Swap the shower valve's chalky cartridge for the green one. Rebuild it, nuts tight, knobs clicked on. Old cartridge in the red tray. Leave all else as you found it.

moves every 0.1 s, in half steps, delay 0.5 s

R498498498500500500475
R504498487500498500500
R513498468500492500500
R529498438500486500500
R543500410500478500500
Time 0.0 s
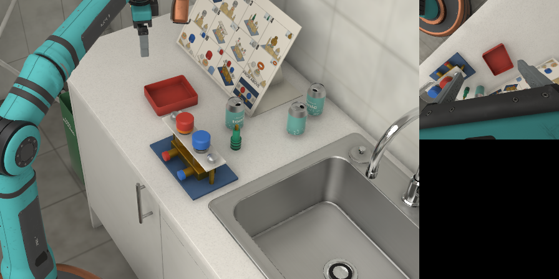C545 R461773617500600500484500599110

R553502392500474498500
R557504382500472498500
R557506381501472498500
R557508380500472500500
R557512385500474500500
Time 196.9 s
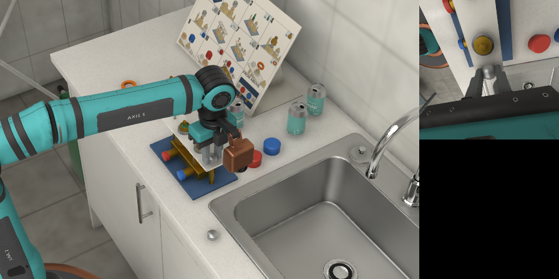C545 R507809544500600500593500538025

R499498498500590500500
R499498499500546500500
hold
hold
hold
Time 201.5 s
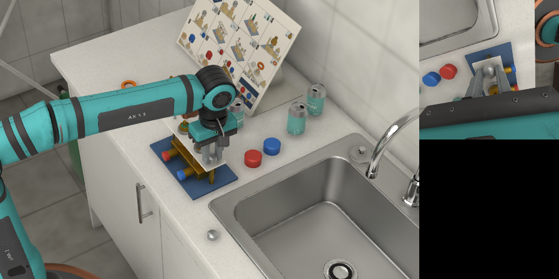C545 R507809544500600500409500458025

R500498500500638500500
R500498500500638500500
R498498499498638499500
R498498499498638499500
R498498499500638500500
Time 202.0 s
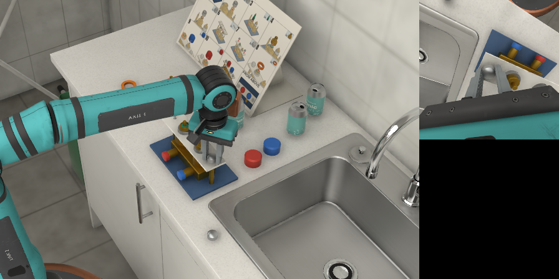C545 R507809544500600500415500553025

R498498500500636500500
R498498500500636500500
R498498501500636500500
R498498501500638500500
R499498501500638500500
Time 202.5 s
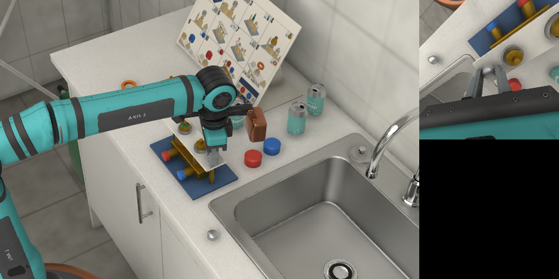C545 R507809544500600500504500600025

R499498502500636500500
R499498502500636500500
R500498502500636502500
R500498502500636502500
R500498502500636500500
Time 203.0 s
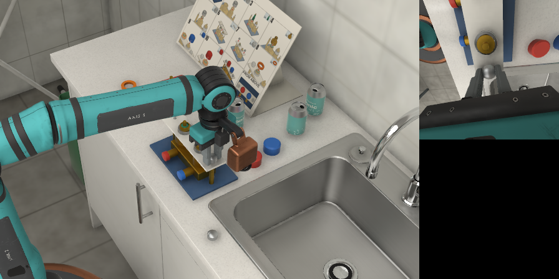C545 R507809543500600500589500546025

R499498503500612500500
R498498501500568500500
R499498502500526500510
R499498502500504500508
hold
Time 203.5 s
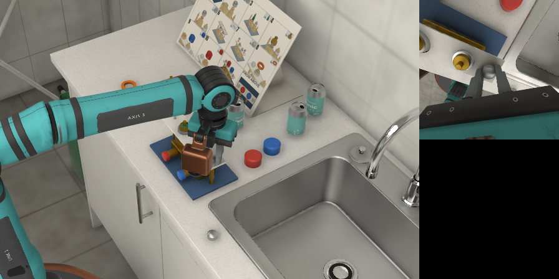C545 R507809543500600500585500447025

hold
hold
hold
R498498499501452498500
R498498499501406498500
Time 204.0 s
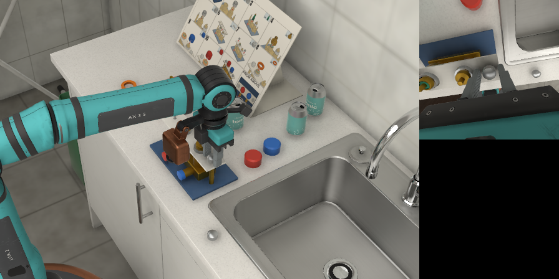C545 R507809544500600499557500418033

R498498499500370500500
R499498499500364500500
R499498498500364500500
R497498499500364500500
R498496498500364500500
R498498500500364500500
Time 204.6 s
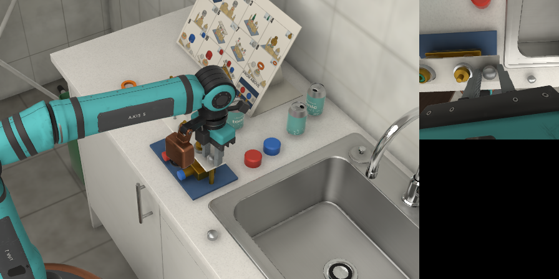C545 R507809544500600500581500441033

R498498499501364498500
R498498499501364498500
R499498499501364499500
R499498498500364500500
R497498499500364500500
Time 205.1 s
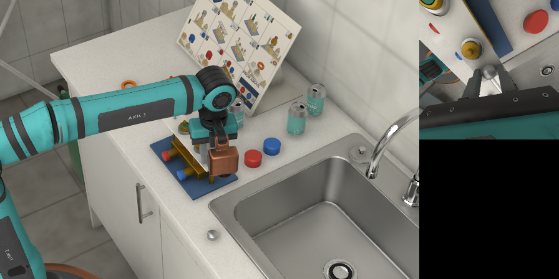C545 R507809544500600500591500541033

R498496498500362500500
R498496500500362500500
R498498500500364500500
R498498499502364501500
R498498499503364500500
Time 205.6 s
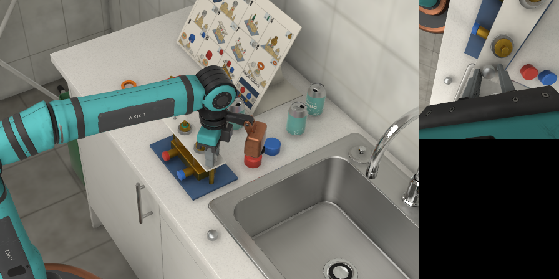C545 R507809544500600500511500599033

R499498499503364500500
R497498499500372500500
R497498499500410500500
R498498500500454500500
hold
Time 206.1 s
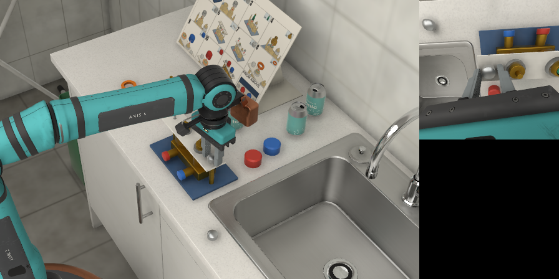C545 R507809544500600500419500559033

R498498500500500500467
hold
R498498498
hold
R500498498500508500500
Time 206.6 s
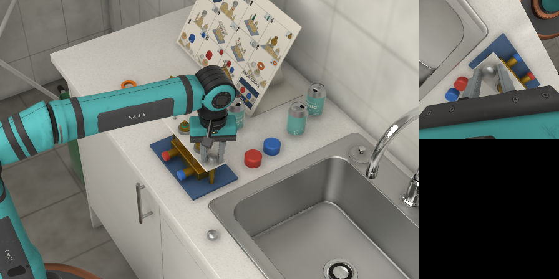C545 R507809544500600500400500491033

R500498498500546500500
R500498498500592500500
R498498498500626500500
R498498498500636500500
R497498499500636500500
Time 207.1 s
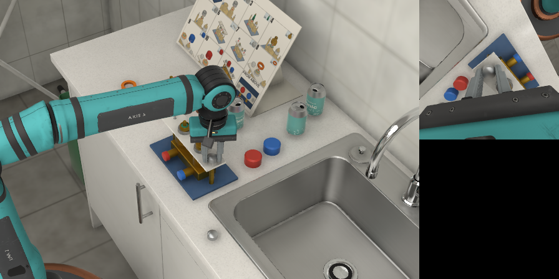C545 R507809544500600500400500492025

R497498499500636500500
R499498499500636500500
R498498499500638500500
R498498499500636500500
R496498499500636500500
